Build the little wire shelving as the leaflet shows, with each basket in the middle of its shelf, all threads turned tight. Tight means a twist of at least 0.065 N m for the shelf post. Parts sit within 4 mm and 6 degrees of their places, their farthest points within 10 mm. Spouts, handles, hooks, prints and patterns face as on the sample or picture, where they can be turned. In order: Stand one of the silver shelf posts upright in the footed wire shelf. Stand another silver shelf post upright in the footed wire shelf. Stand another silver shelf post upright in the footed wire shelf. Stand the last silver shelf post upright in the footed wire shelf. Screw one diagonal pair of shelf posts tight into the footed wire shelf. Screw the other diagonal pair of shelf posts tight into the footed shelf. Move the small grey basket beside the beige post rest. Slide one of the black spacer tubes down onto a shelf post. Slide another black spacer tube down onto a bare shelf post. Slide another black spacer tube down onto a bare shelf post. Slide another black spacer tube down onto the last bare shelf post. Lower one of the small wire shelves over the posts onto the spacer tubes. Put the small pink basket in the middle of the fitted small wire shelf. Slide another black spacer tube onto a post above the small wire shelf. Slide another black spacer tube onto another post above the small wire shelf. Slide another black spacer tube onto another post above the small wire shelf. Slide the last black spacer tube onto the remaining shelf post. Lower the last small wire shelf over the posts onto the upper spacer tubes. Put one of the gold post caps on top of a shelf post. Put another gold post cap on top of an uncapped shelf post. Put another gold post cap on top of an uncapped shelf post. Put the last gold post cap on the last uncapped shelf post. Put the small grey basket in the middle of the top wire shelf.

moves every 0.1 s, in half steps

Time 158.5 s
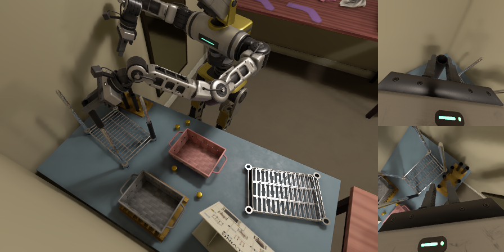C555 R414651457453587482465500594026e418622533 L409630361415546474471500596024e517641384

L500522500
L500528500
L500530500
L500538500
L500550500e512526490
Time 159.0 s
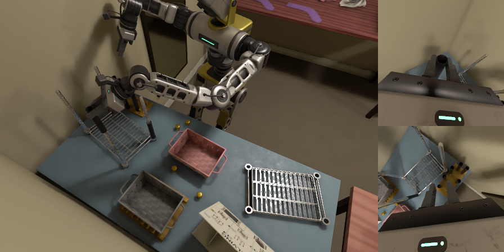C555 R414651457453587482465500594026e418622533 L409638361415546474471500596024e518647383

L500566500
L500582500
L500594500
L500594500
L500594500
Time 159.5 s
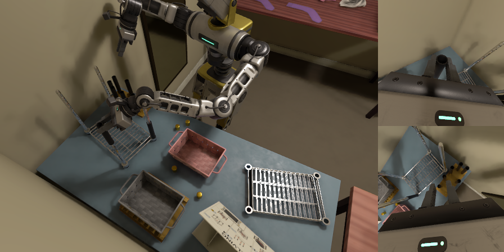C555 R414651457453587482465500594026e418621533 L409663361415546474471500596024e523660382

L500596500
L500596500
L502596499
L502596499
L500594500e508536512
